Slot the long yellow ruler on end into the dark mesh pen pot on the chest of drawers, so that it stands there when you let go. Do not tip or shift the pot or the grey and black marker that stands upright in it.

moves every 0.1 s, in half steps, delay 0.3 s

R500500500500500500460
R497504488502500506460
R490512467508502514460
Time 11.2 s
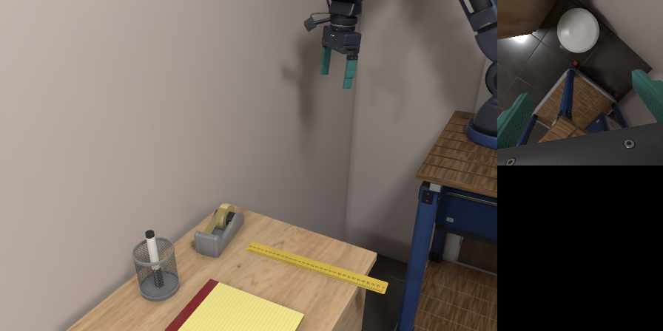C528 R555588526492600501468496595110e640488612

R484522437513508525500e479490435
R478532412517516534471e450506428
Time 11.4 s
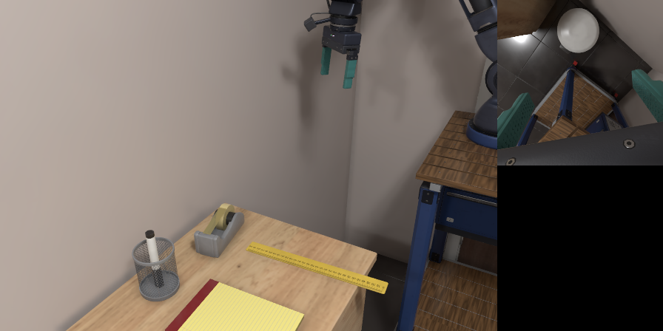C528 R555588526492600501468496595110e640488612

R476542393517522541500e416530429
R475548378517528545500e384552427
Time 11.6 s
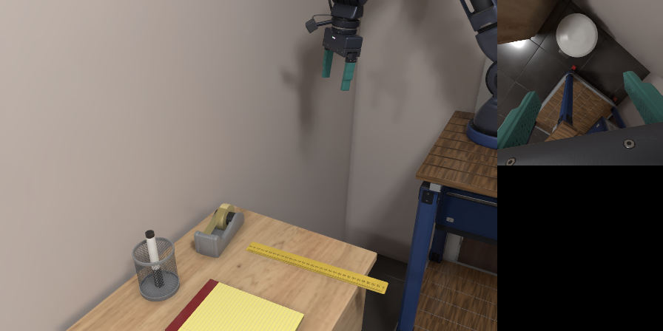C528 R554589523487599504469492595082e640487609

R477548375512528545500e385558412
R479548379506526541500e406548392
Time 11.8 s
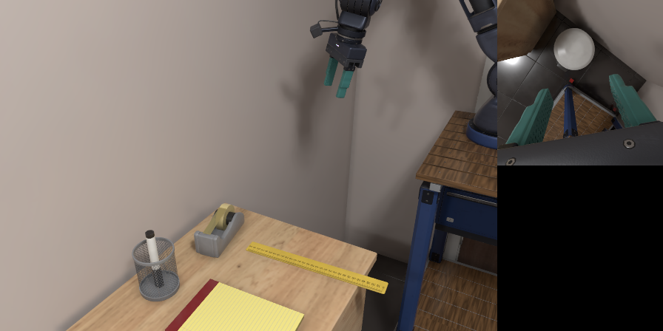C528 R552592514477597511476484596064e636487602

R484546385505524537500e430536375
R482548386501524534500e439538367
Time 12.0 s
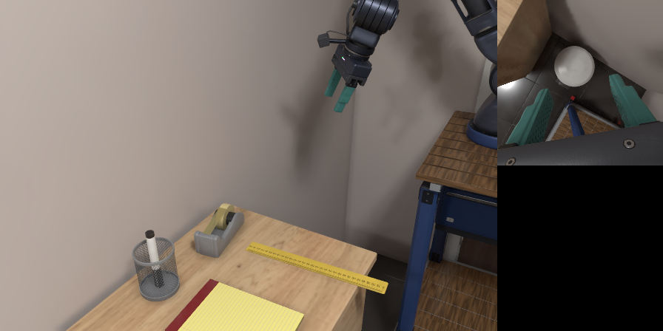C528 R549597503465592518487476596064e626491596

R482552381499524533500e440548363
R482558375496524532500e438562359
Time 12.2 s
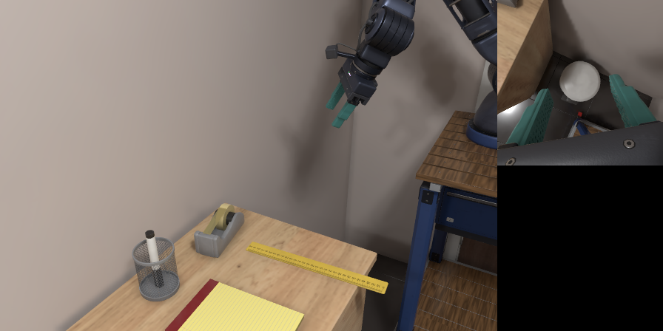C528 R548601492455586523498473596064e617496586

R484564370494524531500e441574356
R483568368493524529500e445582356
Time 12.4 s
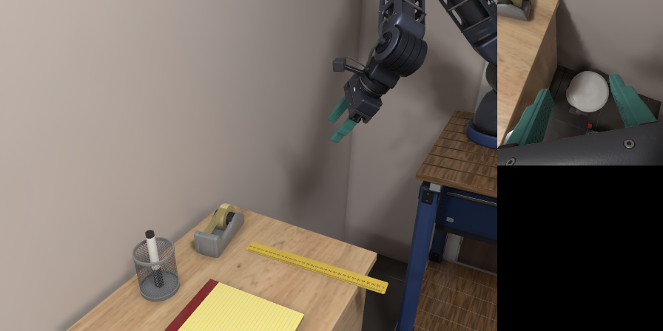C528 R546606481449581528509473596064e611499574

R481572369489524526500e451590360
R478580372486524523500e459596367
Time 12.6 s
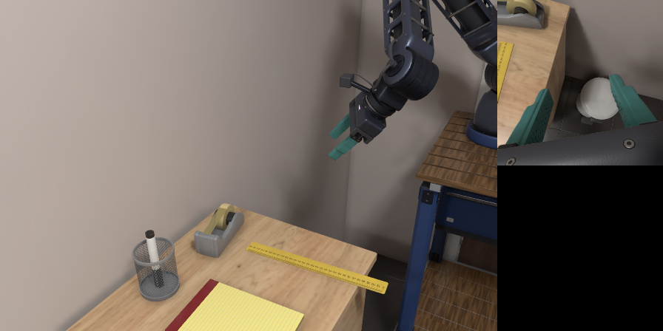C528 R544611470443576531519476595064e605504562

R478586377485522521500e464602374
R476594386484522518500e468606383
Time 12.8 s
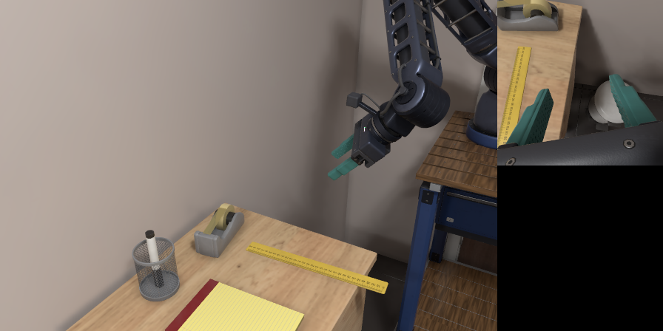C528 R543618458439572534528480594064e600512548

R472600397483520516500e473608396
R468596424488514512500e477596421
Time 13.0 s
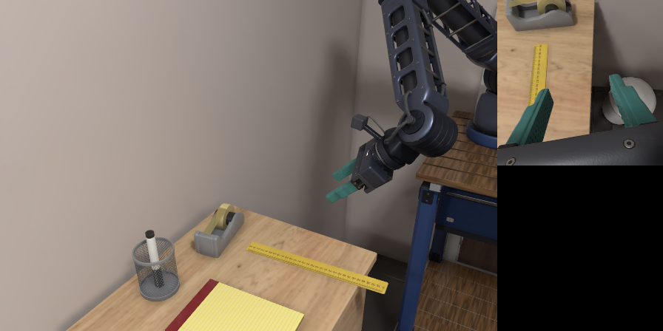C528 R541625446437569535537487592064e596520536

R469586452492508508500
R474564480
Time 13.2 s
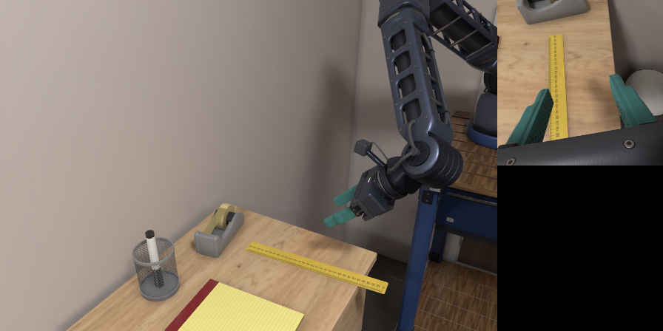C528 R538634435435567536544494590064e593530524

R481544495
R490524502
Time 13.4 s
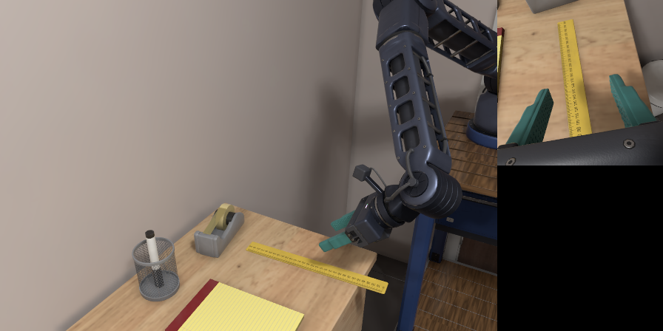C528 R536643428435566537548498588064e591540516

hold
hold
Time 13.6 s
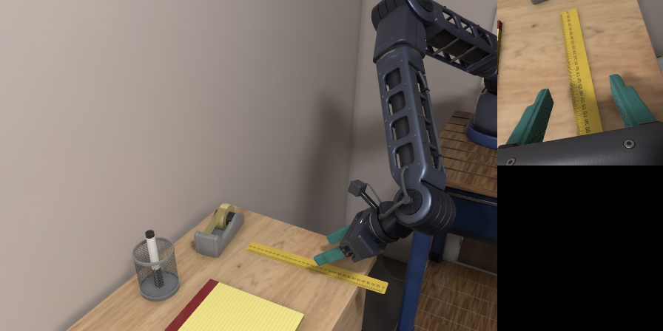C528 R533648427435566537549500587064e590546512

hold
R494508502499498498492
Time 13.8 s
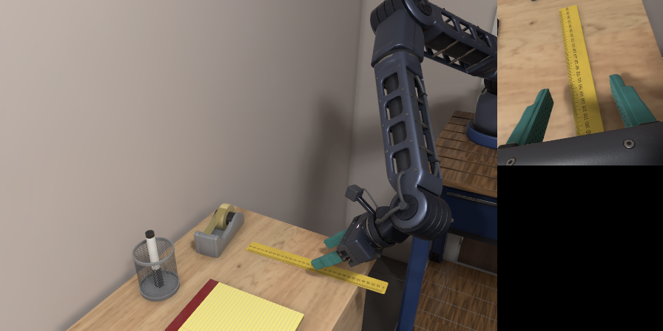C528 R532650427434566537549500587064e589547512

R490516502
R487526505
R487528505
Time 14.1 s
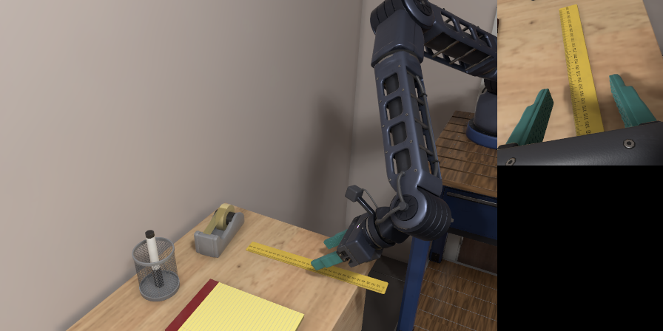C528 R532650427434566537549500587064e589547512

R488526507e489520505
R490522507
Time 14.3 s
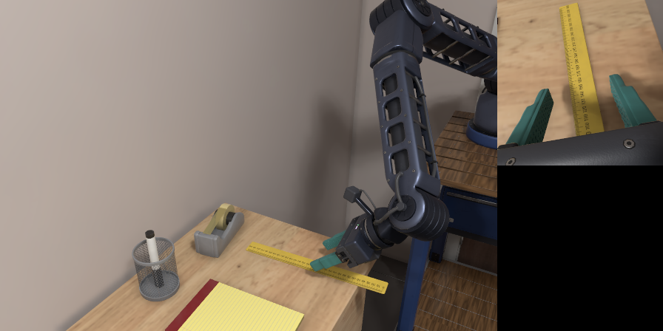C528 R532652427435567536548500588064e588548512

R492516506
R494510502
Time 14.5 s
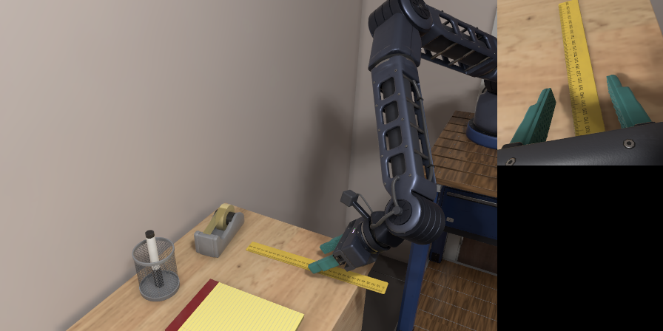C528 R531654428435567536548500588056e588550512

R496506502
hold
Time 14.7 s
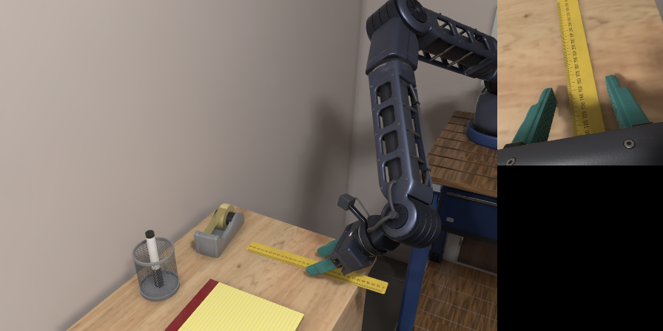C528 R529657428435567536548500588056e587552512

R498502501500500500460
R498502501500500500460
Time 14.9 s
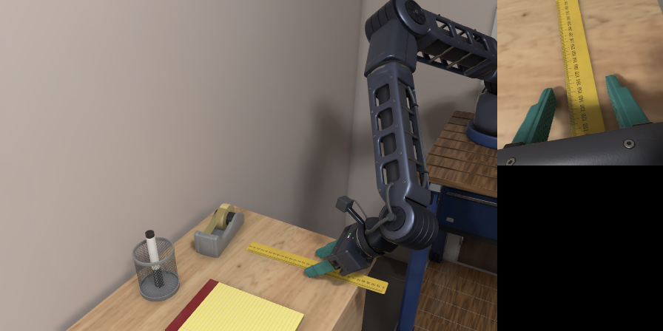C528 R529658429434566536548500588056e586552512

R498502501500500500460
R498502501500500500460
R498502501500500500466
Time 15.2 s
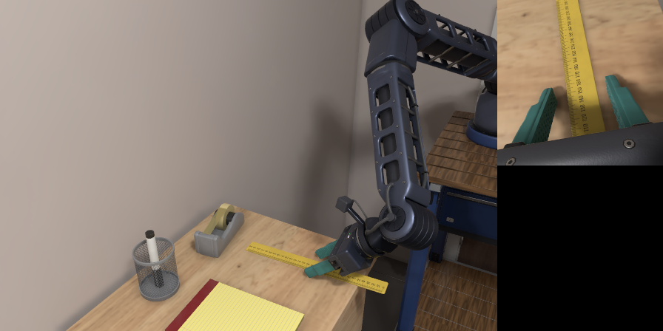C528 R529658429434566536548500588056e586552512

hold
hold
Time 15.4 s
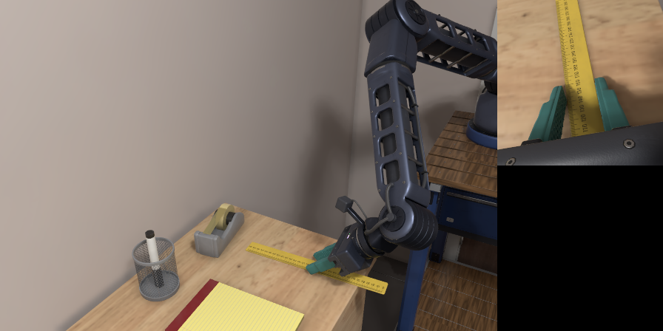C528 R529658429434566536548500588033e586552512

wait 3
R501480502
R498452501498500501500
R496412500494502502500e513450525
R491388499485508506500e515438535
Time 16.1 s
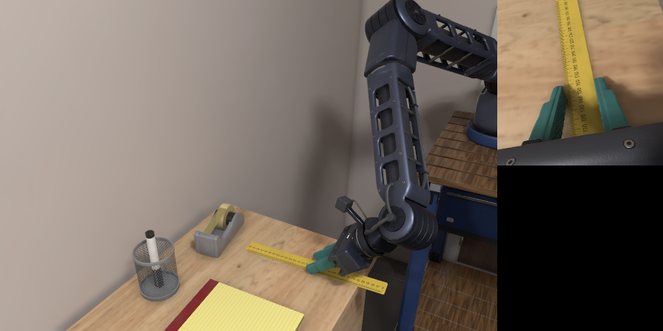C528 R529658429434566536548500588033e586552512

R486378497467518514500e515432546
R482380494448526520500e516430554
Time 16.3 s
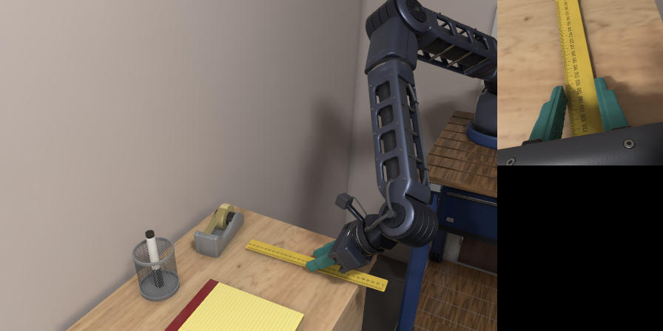C528 R529654429434566536548500588033e587550513

R476390495436532523500e512436560
R474396494431534521500e509444561
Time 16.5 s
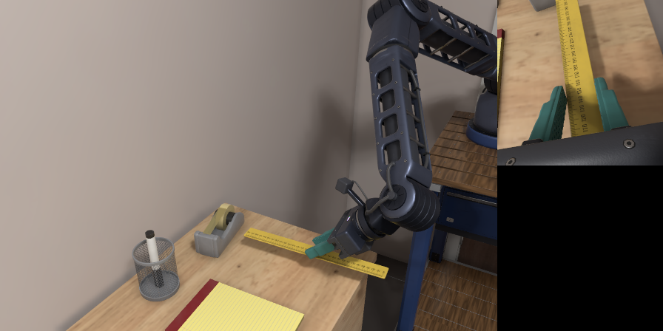C528 R528645429434567534549504587033e588544516

R466404493427536518500e506454560
R460406493426536516500e503462559
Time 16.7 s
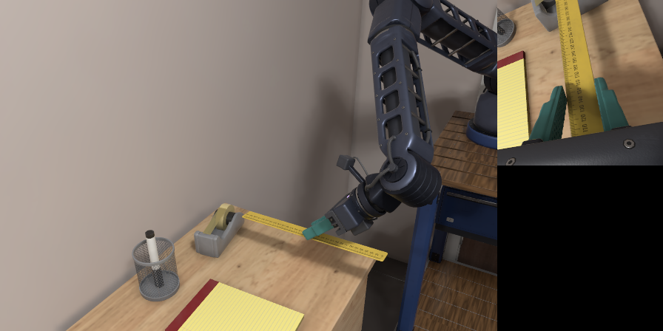C528 R526633428432567529555520581033e590538521

R453410492427536512500e501472558
R448414494427536507500e496480556
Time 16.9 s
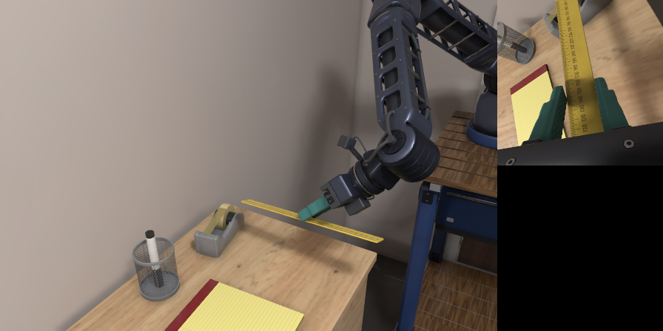C528 R523621428430569520563546563033e591530529

R440418493426536501500e490490554
R434424493428536498500e486500549
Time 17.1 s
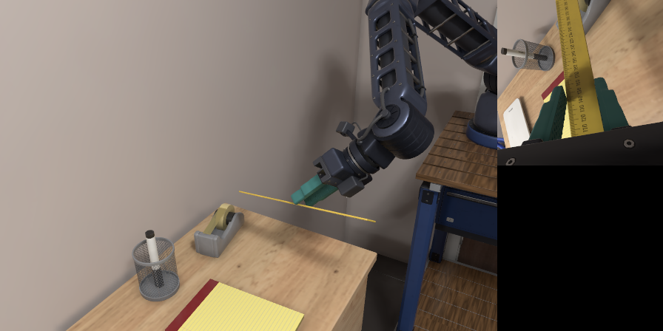C528 R520615427429569514566558548033e591529532

R425432493428538494500e481512543
R421440492429538491500e477522538
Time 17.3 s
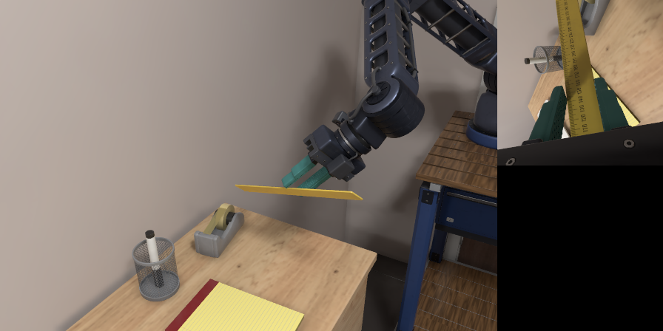C528 R516607426428569506568568525033e591527537

R414446493429538487500e472532531
R411456490430538484500e470542526
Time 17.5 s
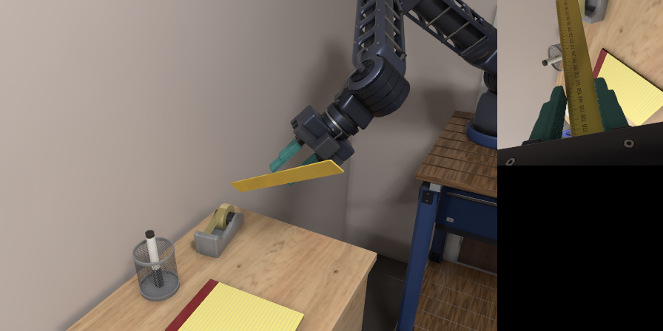C528 R510600426429570498570571500033e590526542

R405464492430538479500e466552517
R403472491432540477500e464560507
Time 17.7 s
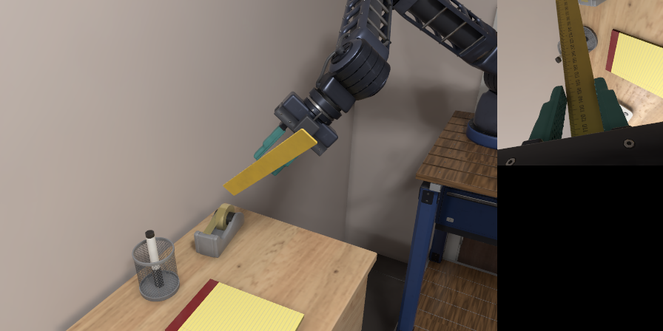C528 R502594425430571491571566475033e588528545

R397476494434540473500e464570496
R390482492438538472500
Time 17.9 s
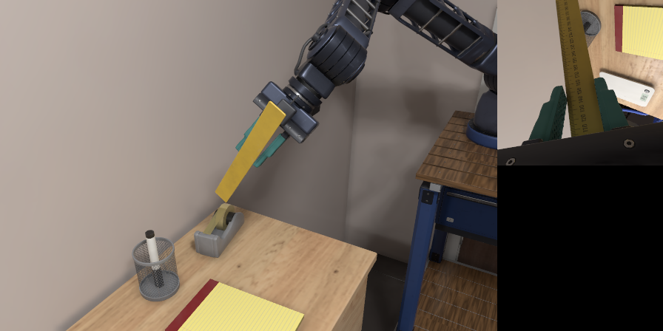C528 R494589424432572483569554453033e585532547

R387490494453530476500
R387496494469520483500
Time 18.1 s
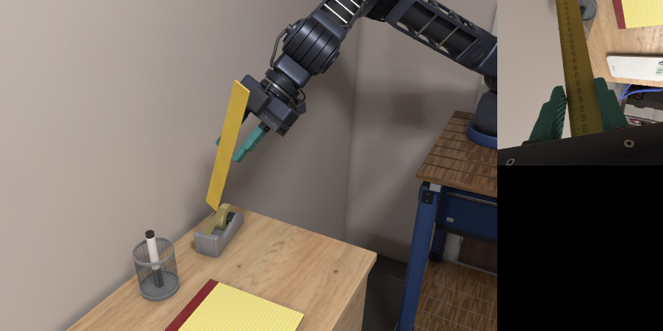C528 R483586423436572474564531430033e580541548

R408500493
R431502497495504498500
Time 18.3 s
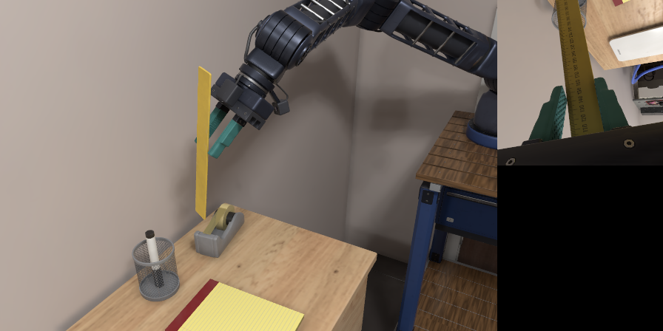C528 R475585423439573469559515421033e578545546

R464500498
R485500500
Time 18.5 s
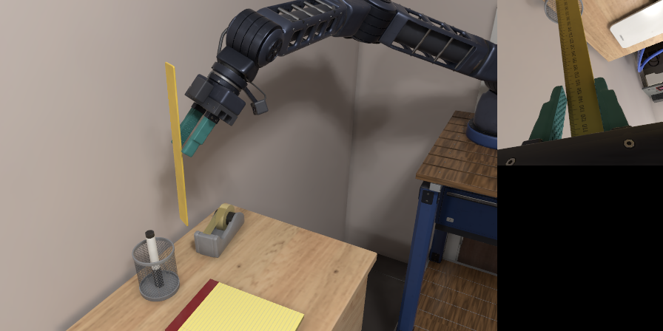C528 R465584422442573465553502415033e576552541

hold
hold
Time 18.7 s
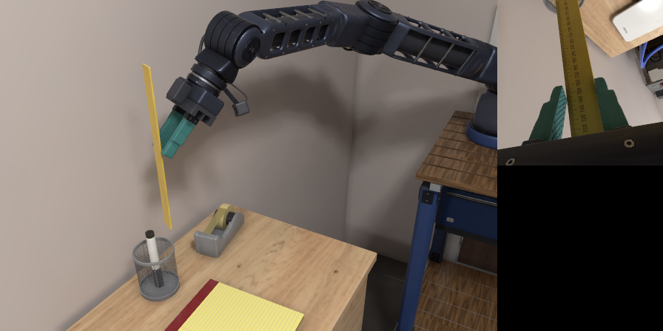C528 R457584422442573464552499414033e576557534

hold
R502514499501500502500
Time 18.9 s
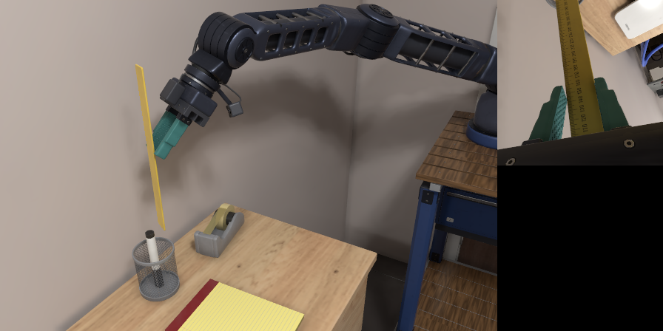C528 R456585422442573464551499414033e576558532

R504530500501498502500e491512519
R504556500
R504572500501498502500
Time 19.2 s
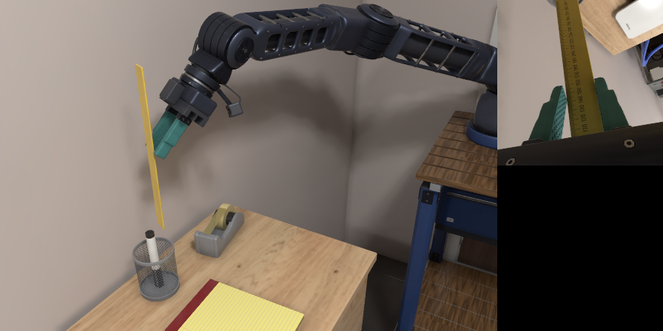C528 R455585422442573464551499414033e576558532

R504584500
R502590504e486530523
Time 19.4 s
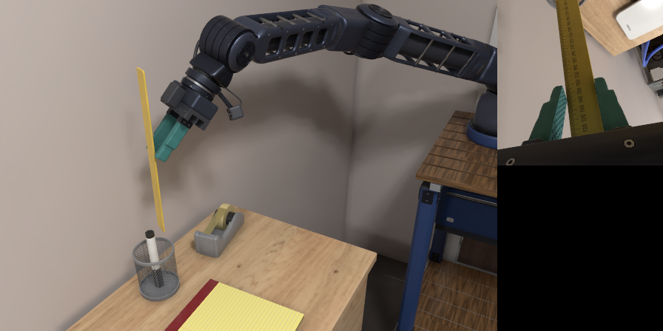C528 R456587422441573465552500414033e576559533

R503592503e484536520
R503590501
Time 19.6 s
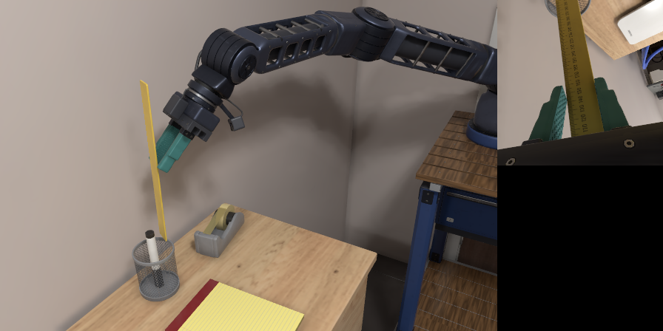C528 R456593422441573464552500415033e574561535

R503574501
R501558502
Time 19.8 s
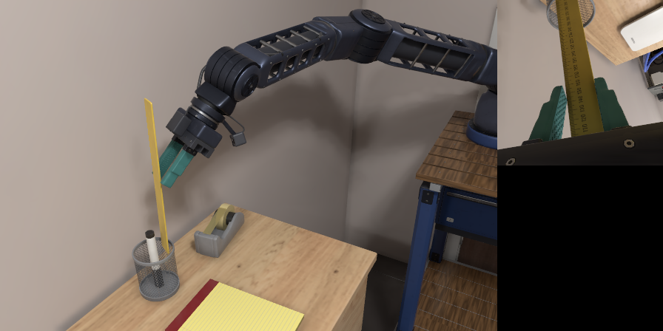C528 R456601422441572464552501415033e573563538

R500536500
R500526500
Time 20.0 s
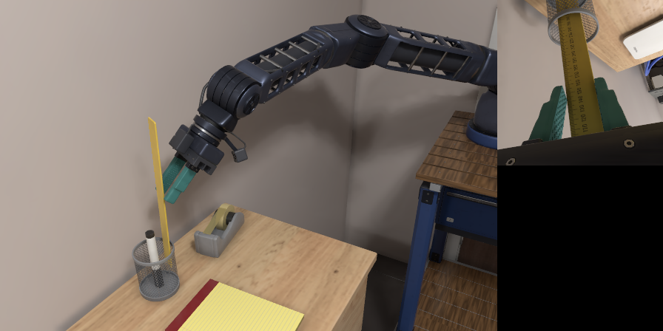C528 R457610422441572464552501415033e572566539

R500516500
R500510500
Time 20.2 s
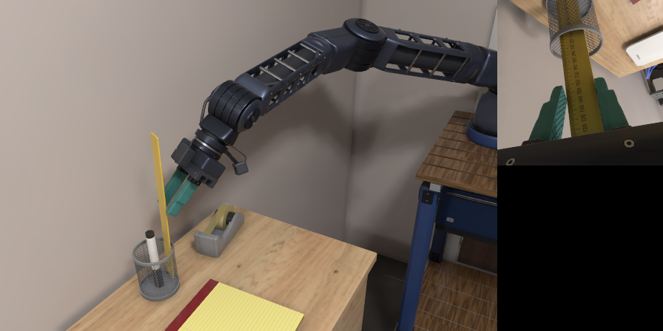C528 R457617422441572464552501415033e571569540

hold
hold
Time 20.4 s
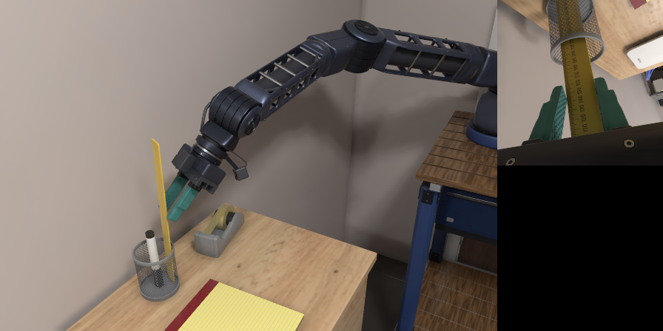C528 R457619422441572464552501415033e571569540

R500502500500500500525
hold
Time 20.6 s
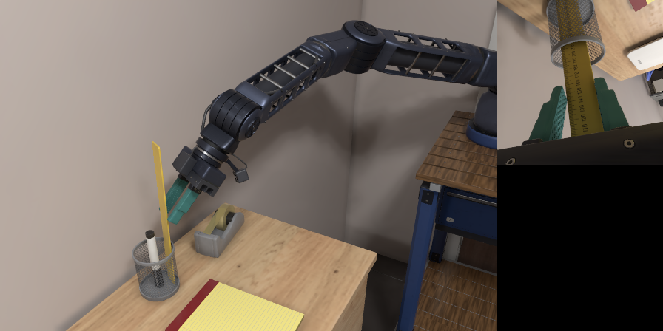C528 R457620422441572464552501415033e571569540

hold
hold
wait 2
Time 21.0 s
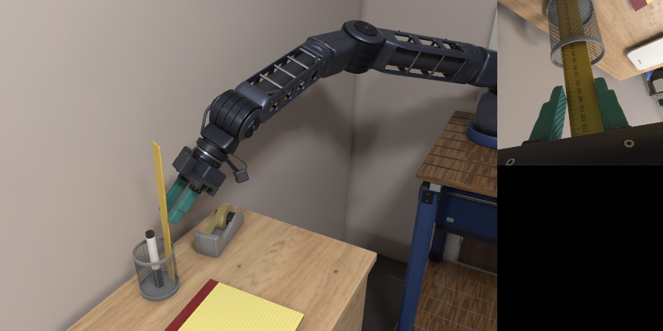C528 R457620422441572464552501415033e571569540

R505494502500500500527
R512482508
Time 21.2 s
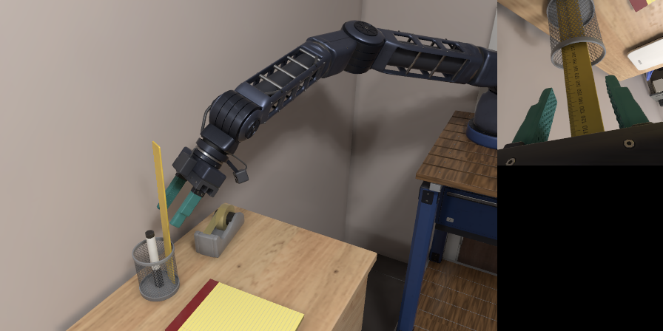C528 R457620422441572464552501415058e571569540

R523462514e502470530
R535444520e505454543
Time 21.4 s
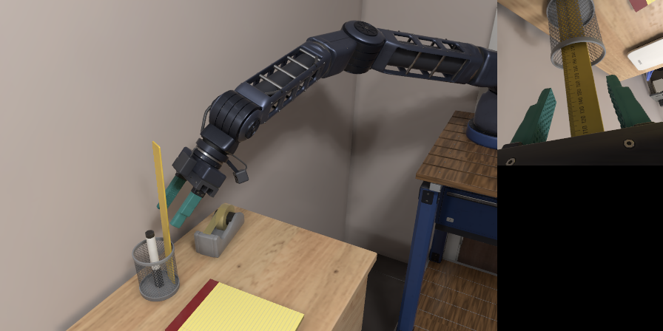C528 R457620422441572464552501415058e571569540

R546432526e509440553
R553424534e514428559
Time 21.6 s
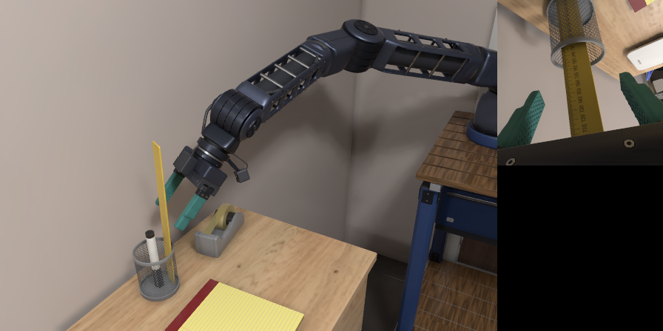C528 R457619423441572464552501415085e571568541

R555424533e518430558
R550428531e519436551
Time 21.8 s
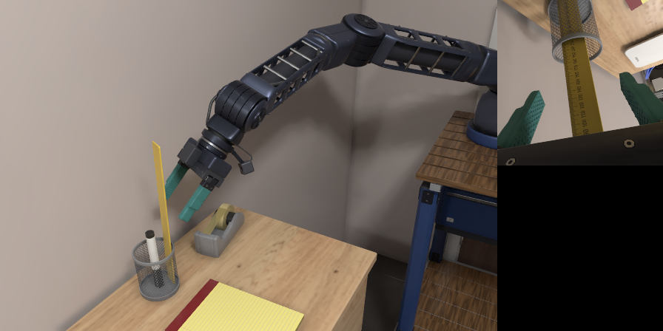C528 R460614424441572464552501415085e571564545

R541444524e516450539
R532458519e512464529
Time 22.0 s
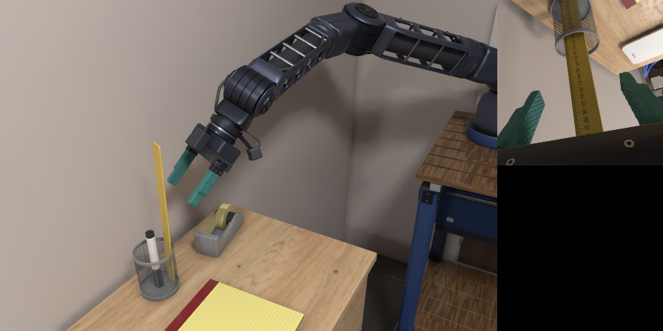C528 R466606428440572464552501415085e573554553

R520474511
hold
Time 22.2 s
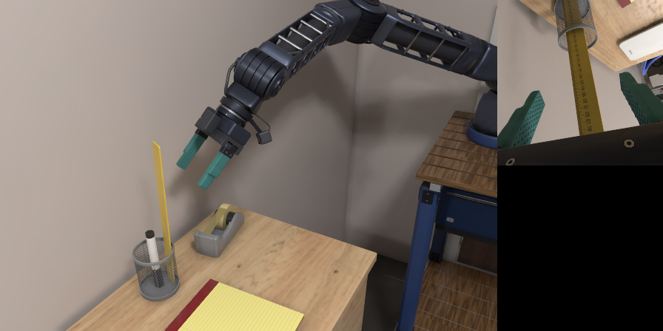C528 R470601430440572464552501415085e574551556

hold
R500500500
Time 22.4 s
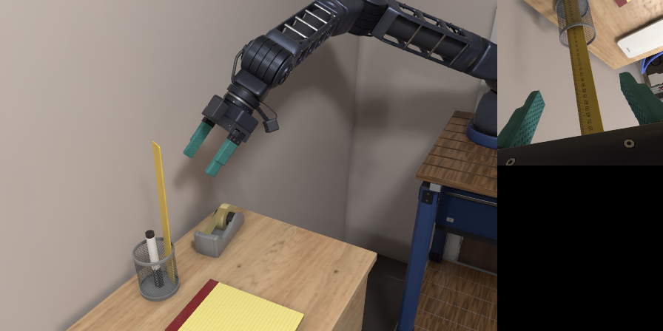C528 R474596432441572464552501415085e576547560

hold
hold
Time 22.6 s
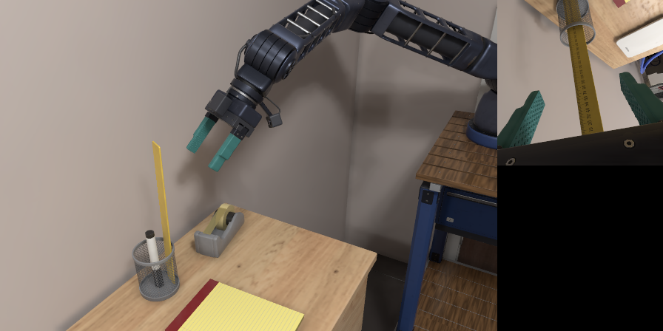C528 R474594433441572464552501415085e576546560

hold
hold
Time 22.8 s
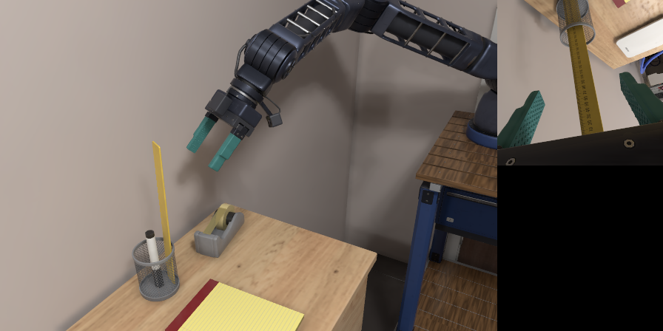C528 R474595433441572464552501415085e576546560

hold
hold
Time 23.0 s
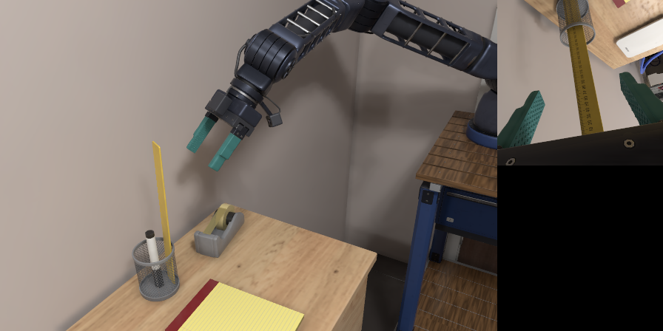C528 R474595433441572464552501415085e576546560

hold
hold
